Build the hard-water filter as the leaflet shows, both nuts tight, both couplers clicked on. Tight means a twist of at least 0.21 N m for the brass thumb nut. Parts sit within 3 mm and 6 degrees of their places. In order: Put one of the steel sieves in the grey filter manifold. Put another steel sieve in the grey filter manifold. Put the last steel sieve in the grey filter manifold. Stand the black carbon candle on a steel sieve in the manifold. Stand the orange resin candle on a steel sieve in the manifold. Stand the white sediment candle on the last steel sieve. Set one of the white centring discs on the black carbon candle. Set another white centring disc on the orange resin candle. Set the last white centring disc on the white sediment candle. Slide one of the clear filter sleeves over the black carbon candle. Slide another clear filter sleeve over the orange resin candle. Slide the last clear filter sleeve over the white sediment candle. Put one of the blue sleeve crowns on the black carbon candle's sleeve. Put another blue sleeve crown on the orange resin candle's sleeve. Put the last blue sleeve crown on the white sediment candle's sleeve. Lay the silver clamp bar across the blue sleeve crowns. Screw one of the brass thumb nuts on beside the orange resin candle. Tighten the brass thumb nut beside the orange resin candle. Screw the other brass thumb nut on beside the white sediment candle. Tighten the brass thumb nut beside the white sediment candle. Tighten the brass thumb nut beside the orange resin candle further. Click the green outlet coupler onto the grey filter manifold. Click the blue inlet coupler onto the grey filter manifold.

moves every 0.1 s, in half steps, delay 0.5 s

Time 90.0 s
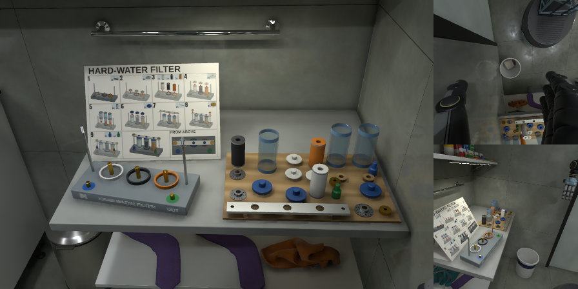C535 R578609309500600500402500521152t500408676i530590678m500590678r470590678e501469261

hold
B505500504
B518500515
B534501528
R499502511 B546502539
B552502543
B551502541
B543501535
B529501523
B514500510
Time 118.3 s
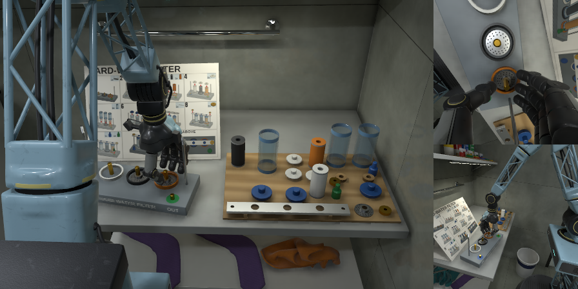C535 R458674467504600505545493589037t500468676i530529678m500529678r470529678e447511398

R571428489497496500500
R604468482497494503500
R620498479497492503500
R627518476498492501500
R626524477497492500500
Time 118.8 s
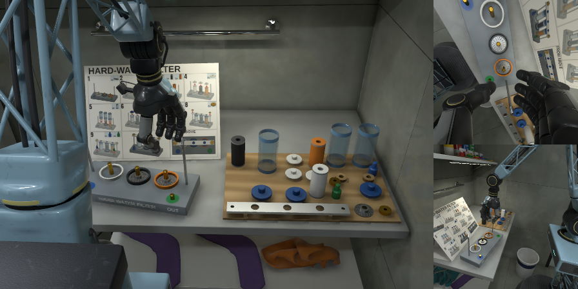C535 R459645467504600506545492589037t500468676i530529678m500529678r470529678e446501378

R627526476497492500500
R625528476499492498500
R626528477500492500500
R625526476500492500500
R626526477497492500500
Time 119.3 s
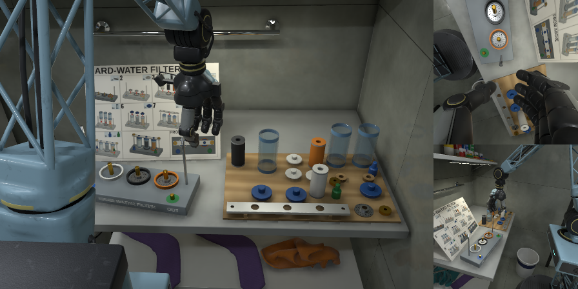C535 R487641462503600505539494592037t500468676i530529678m500529678r470529678e453499373

R625526476499492498500
R623528477500492500500
R625528476500492500500
R625526476497492500500
R623526477499492498500
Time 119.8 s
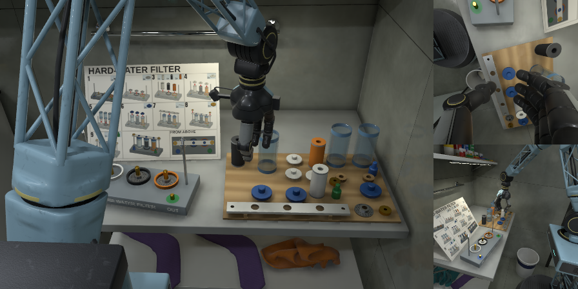C535 R520648456501600504532496595037t500468676i530529678m500529678r470529678e467504380

R623526477499492498500
R625530476499492498500
R617542479499492498500
R607558479500492500500
R590574483500494500500
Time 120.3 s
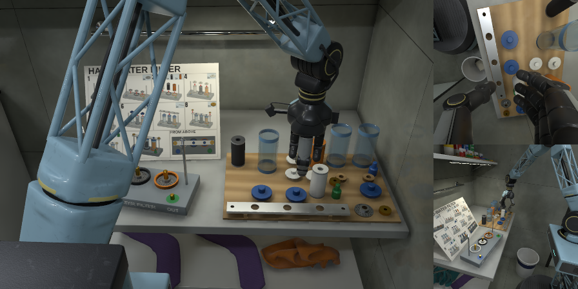C535 R552655450500600502525498597037t500468676i530529678m500529678r470529678e485512387

R571584486
R545570492500498497500
R525548495500498497500
R510522500
hold
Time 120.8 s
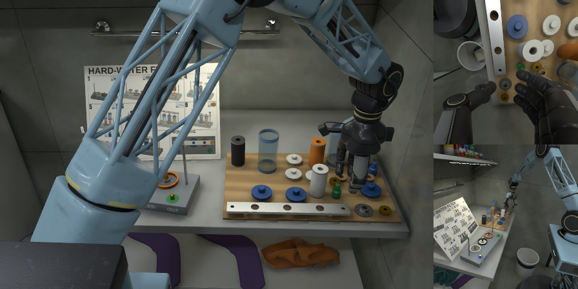C535 R582666444499600501517500598037t500468676i530529678m500529678r470529678e506525391

hold
R497500500
hold
hold
hold
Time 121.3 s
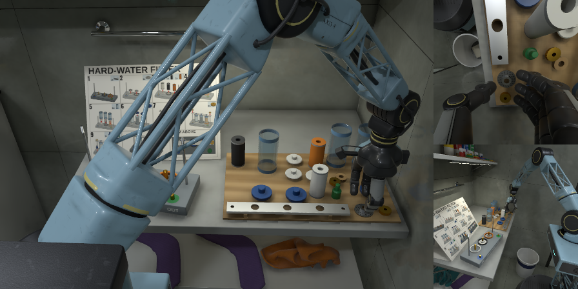C535 R592680442500600500516500599037t500468676i530529678m500529678r470529678e517536394

R498516501
R497534500500498500500
R497540500
R500530500
R500516500
hold
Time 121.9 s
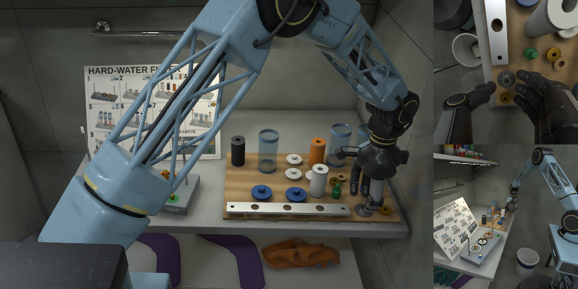C535 R591680442500600500516500599037t500468676i530529678m500529678r470529678e517536394

hold
Rt500503500i500497500m500497500r500497500
Rt500507500i500493500m500494500r500493500
Rt500510500i500490500m500490500r500490500
Rt500509500i500494500m500494500r500494500
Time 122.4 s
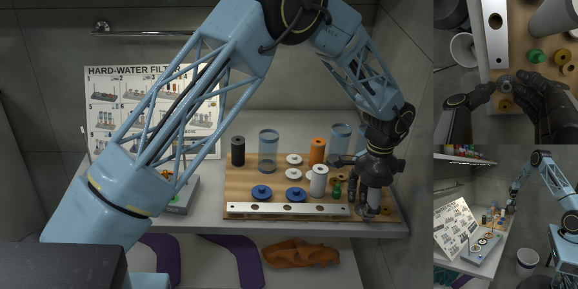C535 R591686443500600500515500599037t500468676i530529678m500529678r470529678e519540396

Rt500506498i500498499m500497499r500498499
Rt500510496i500497498m500494498r500497498
Rt500513495i500495498m500493498r500495498
hold
R500494500m500492498
R498474501
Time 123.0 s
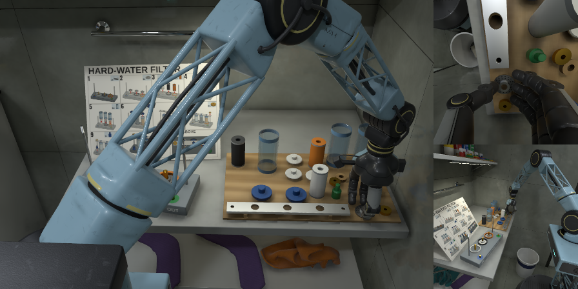C535 R591686442500600500515500599025t500474676i530521678m500523678r470521678e519540396

R487444503500494500500
R464414506500484500500
R442402511500472500500
R423406516500464500500
R406424520500458500500
R391444522500452500500
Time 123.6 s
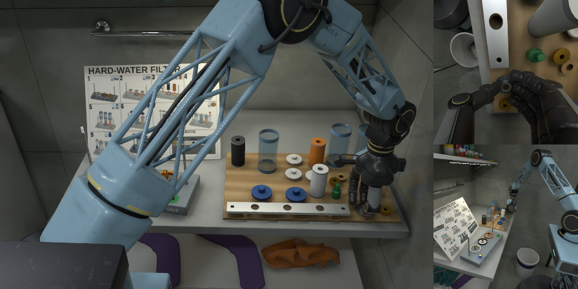C535 R591685443500600501515500599024t500478674i530516676m500526679r470516676e519538395

R383460524500446503500
R381466525500444503500
R381468525500444503500
R381466525501444502500
R381466525501446502500
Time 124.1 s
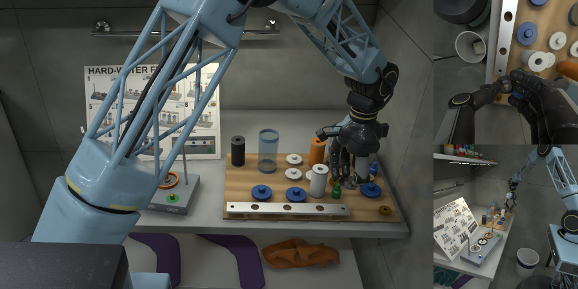C535 R575663446501600501490499599024t500479674i530516676m500526679r470516676e504522387

R381466525500446503500
R381466525498444501500
R383468524500444503500
R381466525500446503500
R382466527500446503500
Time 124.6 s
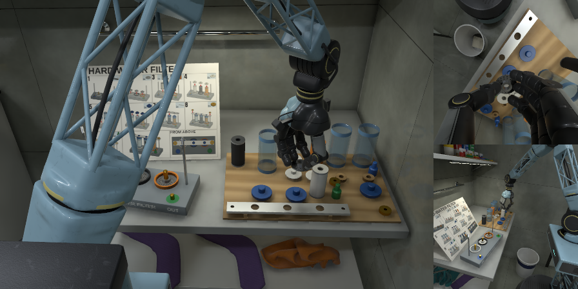C535 R545653452500600502443498582024t500479674i530516676m500526679r470516676e490511380

R381468525500444503500
R381468525500444503500
R381470525500446503500
R379474526500446503500
R379484526500444503500
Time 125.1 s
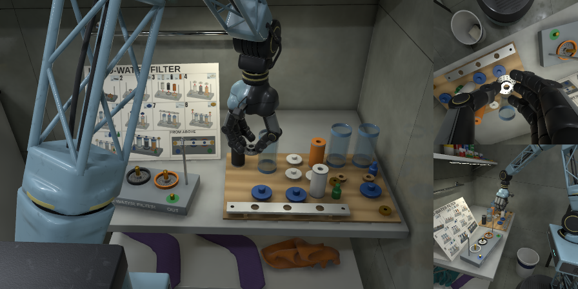C535 R514644458498600502411498545024t500479674i530516676m500526679r470516676e477504374

R379496526500444503500
R383518524500446503500
R387542523500448503500
R394562522500450503500
R397568522500452503500
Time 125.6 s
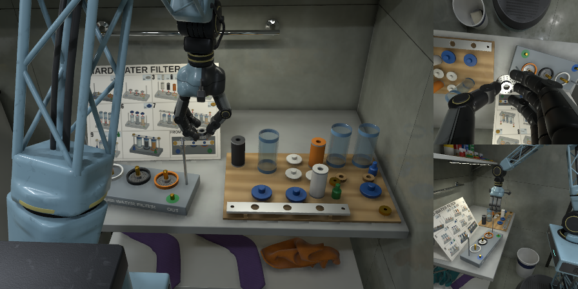C535 R483637464497600500400497497024t500479674i530516676m500526679r470516676e468501371

R397568522501454502500
R398566521501454502500
R404562519501456502500
R414556518501460502500
R427548515501466502500
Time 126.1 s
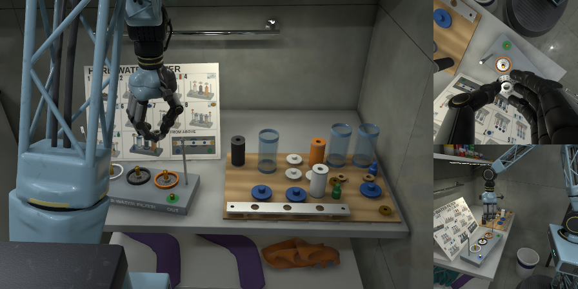C535 R453643471496600498413496450024t500479674i530516676m500526679r470516676e466504381

R440540513500472500500
R455530508500480500500
R468520505501486502500
R484510503501492502500
R494504502
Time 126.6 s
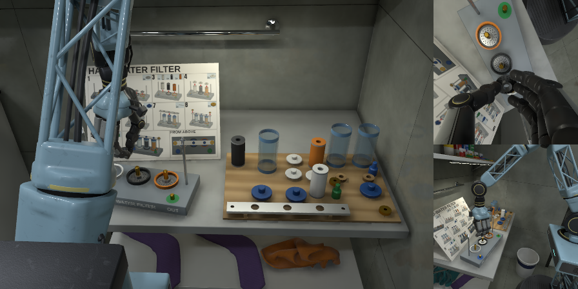C535 R428660476497600496440495420024t500479674i530516676m500527679r470516676e464514400

hold
hold
hold
hold
hold
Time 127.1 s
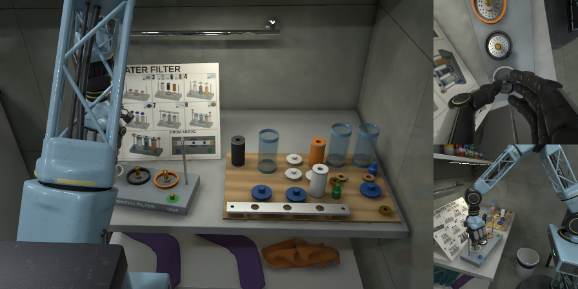C535 R417667478497600495455494411024t500479674i530516676m500527679r470516676e462519408

R499504498501500504500
R499510498502500506500
R500514500
R498514501
R500516500
R502520499
R499528498
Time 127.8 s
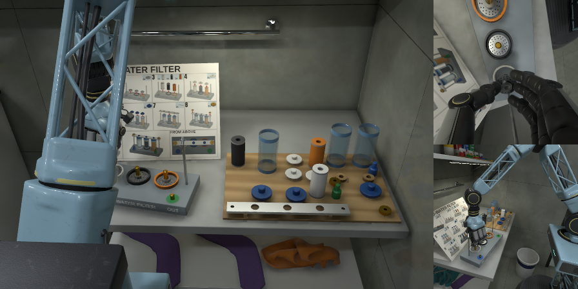C535 R417668478496600496455494411024t500479674i530516676m500527679r470516676e462519408

R498528501
R500522500
R500516500
hold
hold
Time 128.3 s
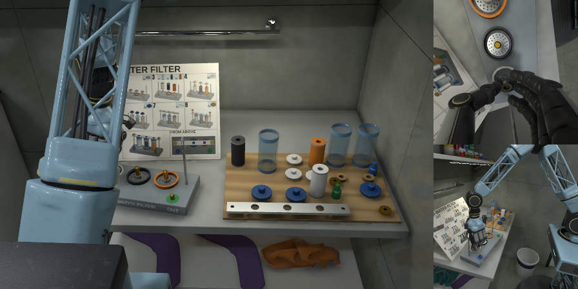C535 R417672478494600496455494411024t500479674i530516676m500527679r470516676e463521411

hold
R499502498t500507497m500490497
Rt500501499i500505501m500495498r500505501
Rt500490501i500514502m500504499r500514502
R499498498t500482502i500520502m500511499r500520502
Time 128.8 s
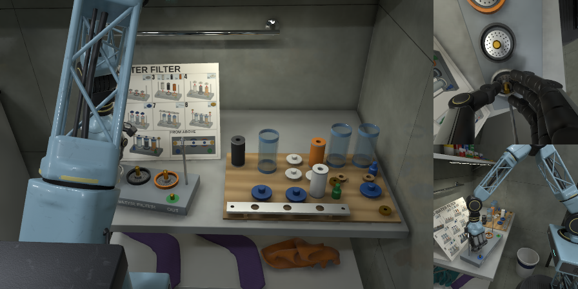C535 R417677478494600496455494411023t500480674i530516676m500526679r470516676e463524414

R500496497t500482502i500517501m500513500r500517501
R502494499t500485501i500512500m500509500
R501476502t500486501i500505500
R510456502500506500500t500493500i500501500m500501500
R545446507500528500500t500499500
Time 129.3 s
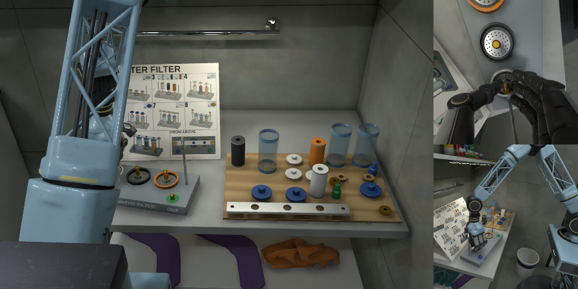C535 R416677478494600496455494411028t500475674i530524677m500527678r470524677e463524414

R585454516500554497500
R616472522500572497500
R621482522500578497500
R626490524500582497500
R627490525500582497500
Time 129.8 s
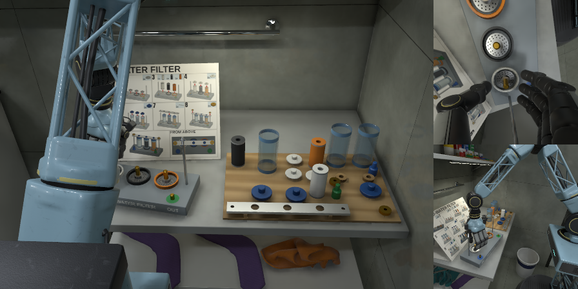C535 R418671478494600497452495413056t500459675i530538678m500538678r470537678e463521410

R628490524500582497500
R628490524500580497500
R626492524497580497500
R626492524497580497500
R626490524497580497500
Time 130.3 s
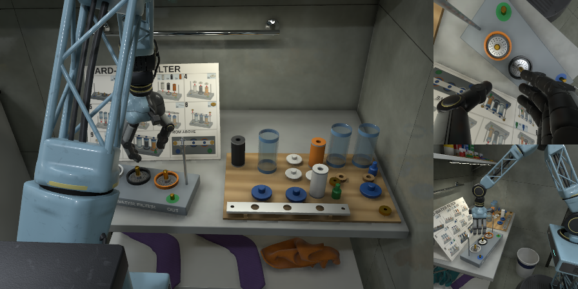C535 R448665484495600500408496461055t500460675i530538678m500538678r470538678e467516402

R626490524497580497500
R620492523497578497500
R610494521499570498500
R582494515500552497500
R554494510500534497500
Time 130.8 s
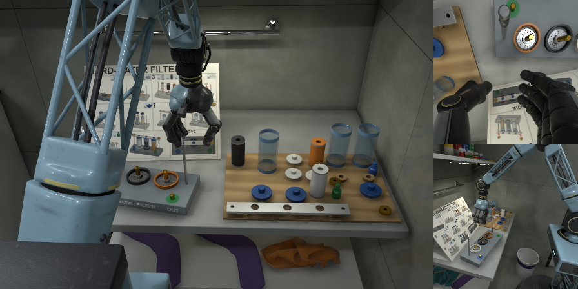C535 R481662490498600501406497533055t500460675i530537678m500538678r470538678e472517402

R525498505500516497500
hold
R502500499500500500500
R500498500500500500500
hold
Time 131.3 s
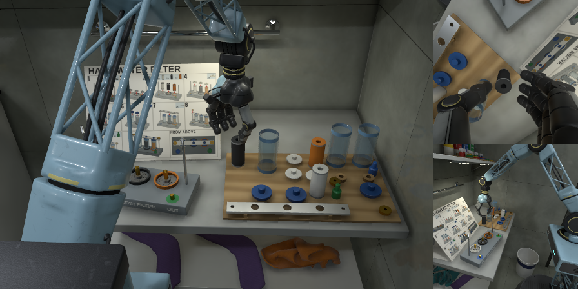C535 R508660495499600500441499581055t500460675i530537678m500538678r470538678e477522407

hold
hold
R500514500
R503530500
R503544500499502498500
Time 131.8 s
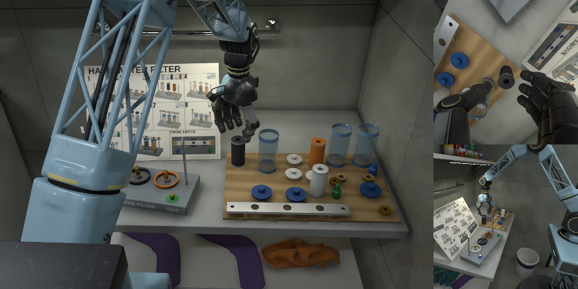C535 R510660496500600500445500584055t500460675i530537678m500538678r470538678e478523408

R503544500
R498536501e497514518
R500524500
R499512498
hold
hold
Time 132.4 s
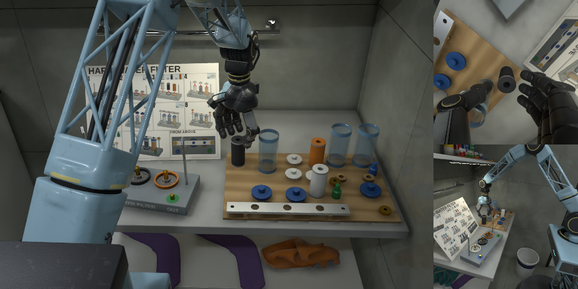C535 R510667496500600500446500584055t500460675i530537678m500538678r470538678e478525410

hold
Rt500501500i500499500m500499500r500499500
R500500500t500505500i500495500m500495500r500495500
Rt500508500i500492500m500492500r500492500
Rt500511500i500490500m500490500r500490500
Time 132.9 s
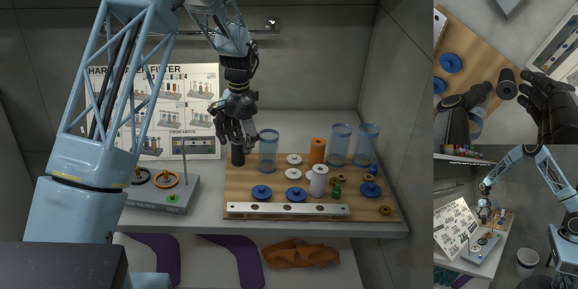C535 R510671496500600500446500584055t500460675i530537678m500538678r470538678e478528413

Rt500503500i500499500m500499500r500499500
Rt500507498i500497499m500496499r500497499
Rt500510497i500496499m500494499r500495499
Rt500511497i500494499
R500496500t500510498m500492498r500495499
R500478500i500496499m500489497r500496499
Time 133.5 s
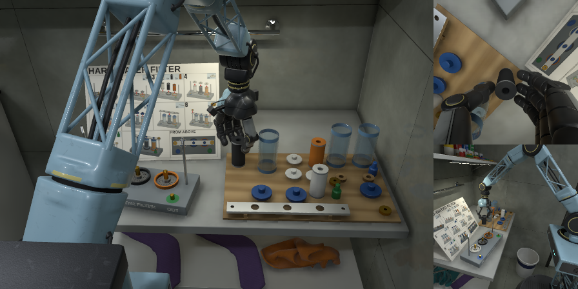C535 R510671496500600500446500584039t500467676i530529678m500530678r470529678e478528413

R493456498t500508498m500488497
R464438488i500497500m500487497r500497500
R430434477
R403440470
R394446465501498502500
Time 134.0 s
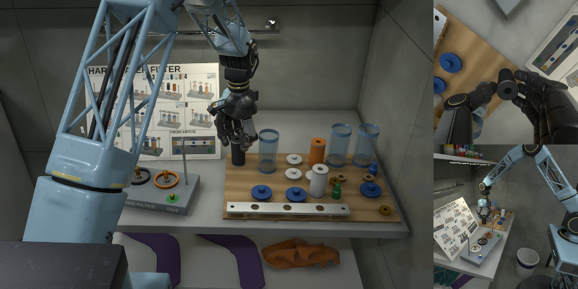C535 R510671496500600500446500584036t500473674i530525677m500532678r470524677e478528413

R390452463t500506499m500489498r500501500
R390452463t500505499i500501500m500490498
R387454466
R387460466t500504499i500502500m500491498r500502500
R387480463t500503500i500502501r500502501
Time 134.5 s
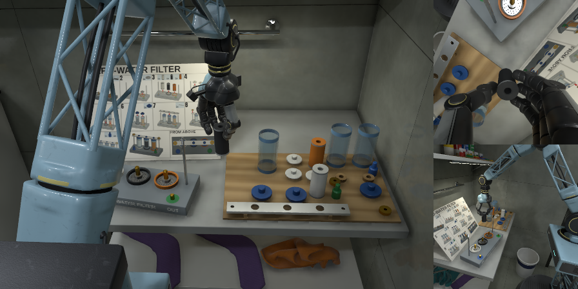C535 R495656491501600500446500584036t500473675i530521676m500532678r470521676e470518404

R389504462m500490498
R397520466500500503500t500504499
R409524471
R427522477m500492498
R442520483t500504499m500493498
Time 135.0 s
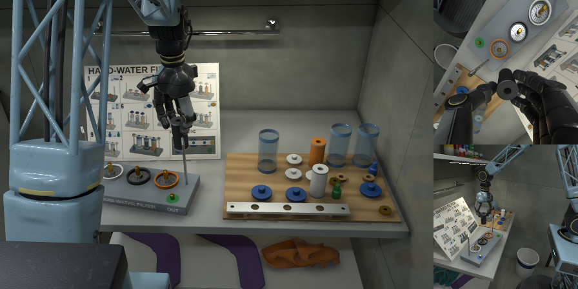C535 R466644482500600501445499584036t500472675i530522677m500532679r470522677e456507390

R460516486500500500500t500503499
R474510490i500501500
R488506495r500501500
R496502498
Rt500505499i500499500m500492498r500499500
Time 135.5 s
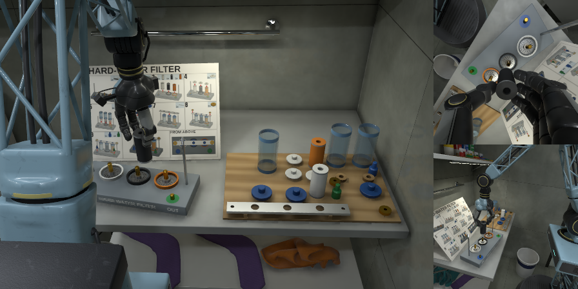C535 R442649474500600501445499584036t500471676i530524677m500531679r470524677e448504386

Rt500506499
hold
hold
Rt500505499
Rt500503499i500501500m500493499r500501500
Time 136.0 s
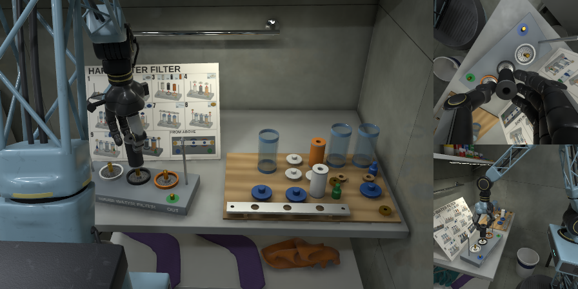C535 R438652472500600502445499584037t500470676i530525677m500530678r470524678e445504386

R500500500t500502499m500494499r500502500
R500504500
R501510502498500501500i500501500
R501514502t500504499m500493498
R501514502t500506499i500499500m500492498r500499500
R499516498t500507498r500498500
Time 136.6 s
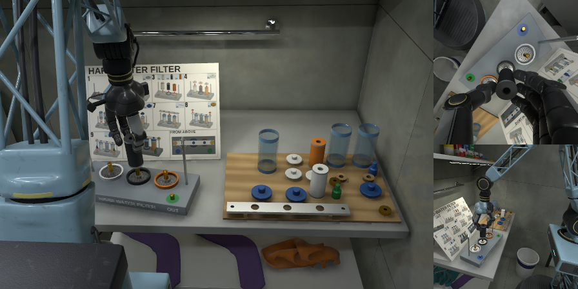C535 R438652472500600501445499584037t500470676i530524677m500530679r470523677e445504386

R499518498t500508498i500498500
R500524500t500507498
R501526502t500505499m500493498
R502522499t500504499i500501500r500501500
R500514500t500503499m500493498
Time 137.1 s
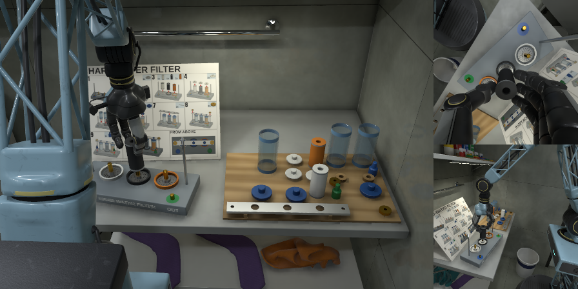C535 R438655473499600501445499584037t500470676i530524677m500530679r470524677e446505389

R500506500t500502499i500502500r500502500
Rm500494498
Rt500504499m500493498
Rt500507499i500499500m500492499r500498500
Ri500498500m500494499
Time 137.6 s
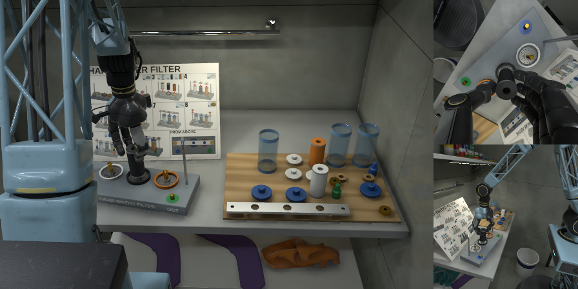C535 R438661472499600501445499584037t500470676i530523677m500530679r470523677e446507393

R500500500t500502500i500499500m500498500r500499500
Rt500498500i500501500m500500499r500502500
Ri500502500
R498500501t500498500i500503500m500500499r500503500
R498498501t500498500m500501500
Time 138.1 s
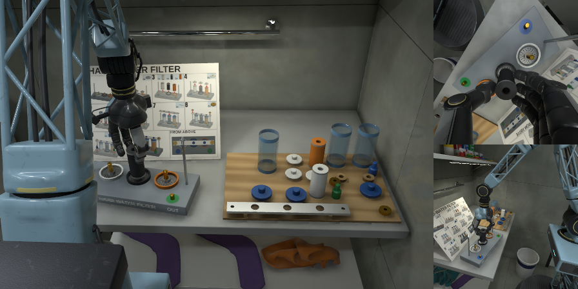C535 R438661473499600501445499584037t500470676i530524677m500530679r470524677e446508393

R498494501t500496500i500504500m500503500r500504500
R500476500t500493499i500509500m500506500r500509500
R504454502t500492500i500510501m500506500r500510501
R524432504500502500500t500495500m500504500
R549424506i500504500r500504500
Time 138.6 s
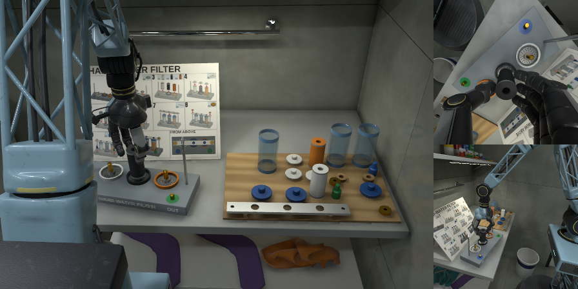C535 R438661473499600501445499584040t500468676i530526678m500531678r470526677e446508393

R580428509498504501500i500502500r500502500
R601440513498506501500
R614454516500506500500
R618464517499504498500
R619482516499504498500
